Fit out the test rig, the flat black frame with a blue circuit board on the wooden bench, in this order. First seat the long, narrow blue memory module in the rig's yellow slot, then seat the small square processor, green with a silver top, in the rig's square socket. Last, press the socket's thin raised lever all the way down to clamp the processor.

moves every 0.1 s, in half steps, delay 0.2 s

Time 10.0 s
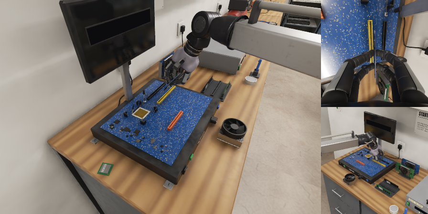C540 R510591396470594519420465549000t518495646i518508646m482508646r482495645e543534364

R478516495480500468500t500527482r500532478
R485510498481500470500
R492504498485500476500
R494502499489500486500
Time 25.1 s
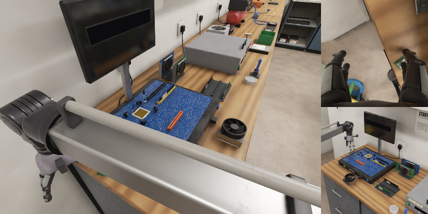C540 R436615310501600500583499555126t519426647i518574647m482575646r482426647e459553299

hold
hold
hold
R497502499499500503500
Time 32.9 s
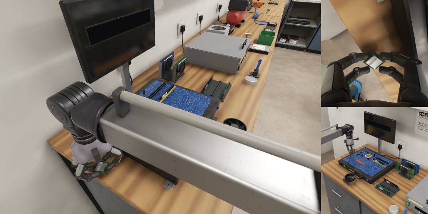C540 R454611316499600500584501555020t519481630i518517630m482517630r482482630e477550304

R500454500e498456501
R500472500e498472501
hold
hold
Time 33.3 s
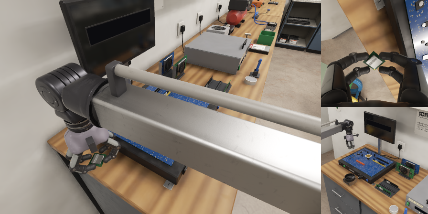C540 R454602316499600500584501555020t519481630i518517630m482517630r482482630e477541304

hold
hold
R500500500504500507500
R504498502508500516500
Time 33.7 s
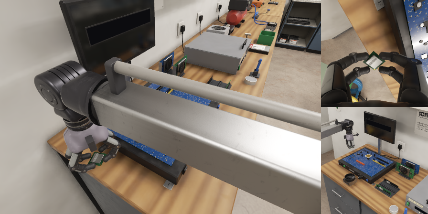C540 R454603316499600500584501555020t519481630i518517630m482517630r482482630e477541304

R510492508515502528500
R517484520523506540500
R533470541527510549500
R549456562529512553500
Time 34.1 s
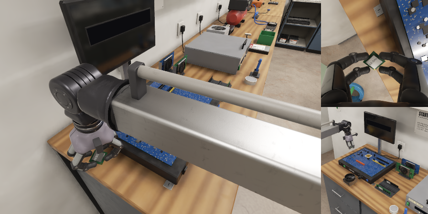C540 R456600320476596514584514553020t519481630i518517630m482517630r482482630e490541300

R560452580527514547500
R567454590522516538500
R572462599514516529500
R573474603505516523500
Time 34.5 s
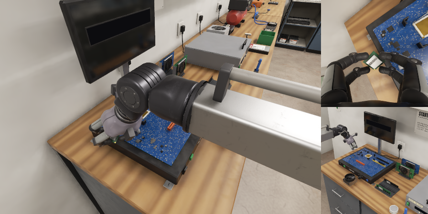C540 R467591335452582532582530549020t519481630i518517630m482517630r482482630e517541302

R566490607494516513500
R555510605483516504500
R531534589473516487500
R505550563466514472500
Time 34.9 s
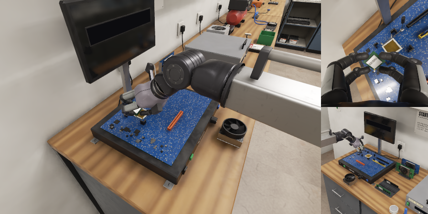C540 R481589358447578535584540537020t519481630i518517630m482517630r482482630e532541320

R490548537468510464500
R491538515475506464500
R493528504479504466500
R494522502480502468500
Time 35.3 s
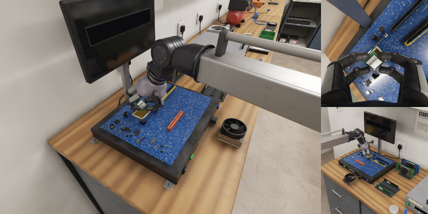C540 R482599367469593519594526523020t519481630i518517630m482517630r482482630e519541338

R494516502480500468500
R497510502481500470500
R497504502485500476500
R499502503490500485500t500502500r500509496
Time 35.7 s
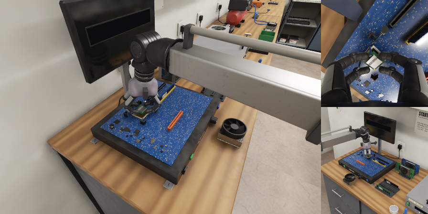C540 R481603367492600505598507519020t519481630i518517630m482517630r482482631e505541347

R500500500496500493500
R500500500498500497500
hold
hold
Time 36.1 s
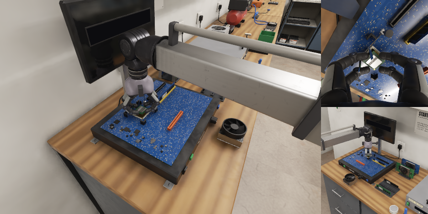C540 R481603367500600500598500519020t519481631i518517630m482516630r482482631e500541350

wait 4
R497500499500498500500
R496500498
R496500498500498500500
hold
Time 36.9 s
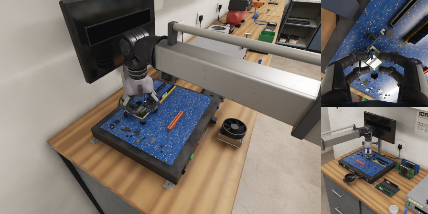C540 R481603367500600500598500520020t519481631i518517630m482516630r482482631e499541350

hold
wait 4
R500504500
R500506500
R500508500
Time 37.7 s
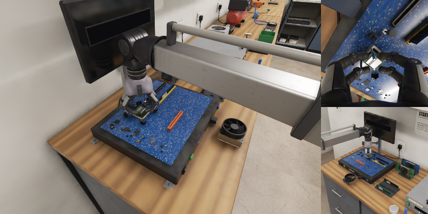C540 R481603367500600500598500521020t519481631i518517630m482516630r482482631e499542350

R500508500
R500508500
R500508500
R500508500
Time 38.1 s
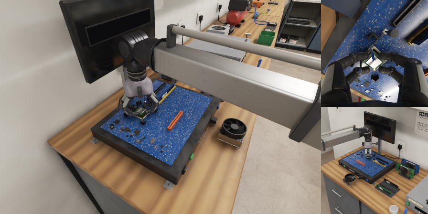C540 R481605367500600500598500521020t519481631i518517630m482516630r482482631e499543350

R500508500t500503498m500495497r500509494
R500508500
R500498500e500498500
hold
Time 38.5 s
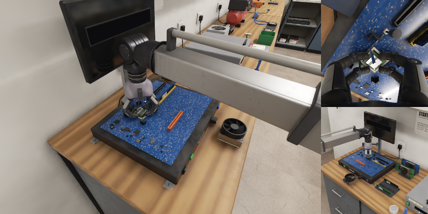C540 R481606367500600500598500521020t519481630i518517630m482517630r482482630e499545350

hold
hold
hold
Rt500501500i500496498m500497499r500505498
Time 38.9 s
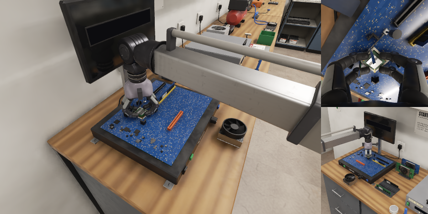C540 R481606367500600500598500521020t519482630i518517631m482517630r482482630e499544350

Rt500499500i500499500m500499500r500501500
Ri500501500m500501500r500499500
Rt500498500i500502500m500502500r500498500
Rt500497500i500503500m500503500r500497500
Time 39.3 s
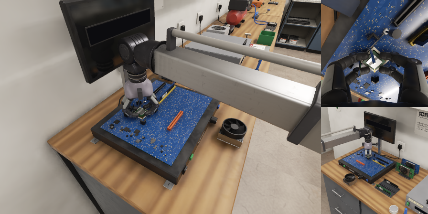C540 R481606367500600500598500521020t519481630i518517631m482517630r482482630e499544350

Ri500504500m500504500
hold
Rm500502501
Rt500500501
hold
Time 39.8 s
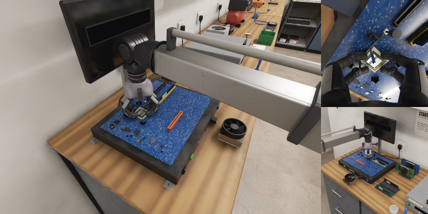C540 R481606367500600500598500521028t519478631i518522631m482522631r482479630e499544350

hold
R500498500r500499501
R500488500e500488500
R500482500e500482500
R500486500e500486500
hold
R500500500
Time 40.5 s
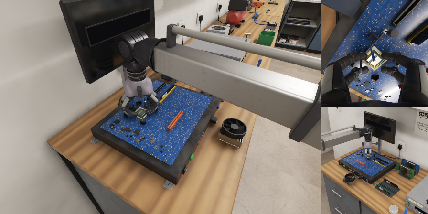C540 R481603367500600500598500521028t519478631i518522631m482522631r482478631e499541350

hold
hold
R500500500501500502500
R500498500504500507500
R504498500510500515500
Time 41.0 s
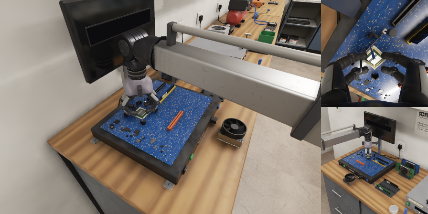C540 R481603367500600500598500521028t519478631i518522631m482522631r482478631e500541350

R508494497517500527500
R511486498522500535500
R510474496527500542500
R509464499528500544500
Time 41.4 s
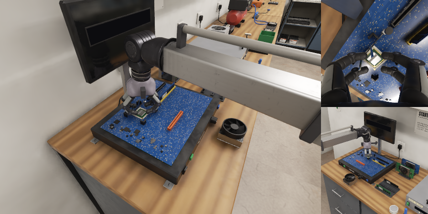C540 R481602367485598509597513521028t519478631i518522631m482522631r482478631e511541343

R506454510528504544500
R503448527524506546500
R501446554518510543500
R502452577510514539500
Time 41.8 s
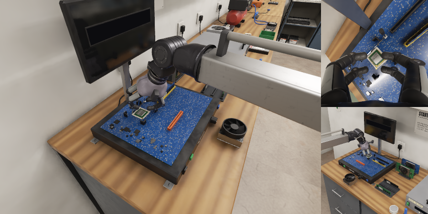C540 R482593369455585529589539525028t519478631i518522631m482522631r482478631e529541334

R502468570504514526500
R501486549499510513500
R498496523
hold
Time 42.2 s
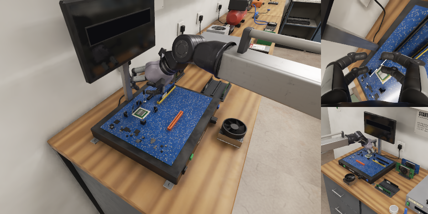C540 R482584384440570538580557519028t519478631i518522631m482522631r482478631e535541342

hold
hold
hold
R500500500t500506505i500498505m500495503r500505503
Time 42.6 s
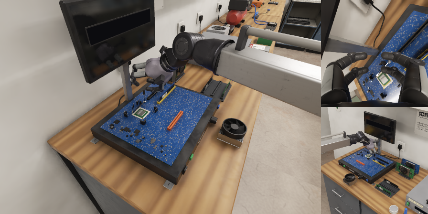C540 R482584385440570538579558519028t519478631i518522631m482522631r482478631e535541343

Rt500525510i500495516m500496516r500504516
Rt500542508i500490522m500495523r500506522
Rt500552496i500493519m500492519r500509519
Rt500540489i500490508m500490509r500511509
Ri500489501r500509502
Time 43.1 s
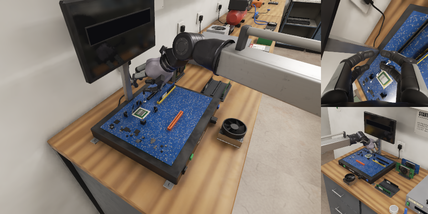C540 R482584385440570538579558519000t519509643i518520651m482516650r482479650e536541343

Rt499517488i500485499m500498500
Rt497509492i500483497m500497497r500506497
Rt492499497i500471484m500495486r500507485
Rt486483502i500475466m500497468r500504467
